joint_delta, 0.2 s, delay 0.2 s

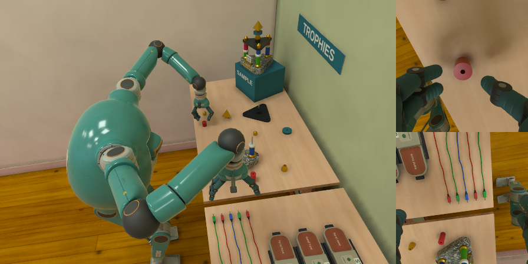R joints 113 99 -72 105 -69 101 42, 432 -382 307, 0 1 -100, -99 14 0, 126, tips 0 -75 146, 12 74 147, -12 74 147. L joints 103 90 -102 120 -91 62 24, 410 331 59, 0 0 -100, 90 -44 0, 44, tips 0 31 145, 12 -30 146, -12 -29 146. Torso joints 427. Base. Camera 334 -902 1056, 2 75 -66, 99 -13 -11

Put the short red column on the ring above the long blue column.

R498499498500499498500500 L508495480497496488501501t500500500i500500500m500500500 T501 B500500500
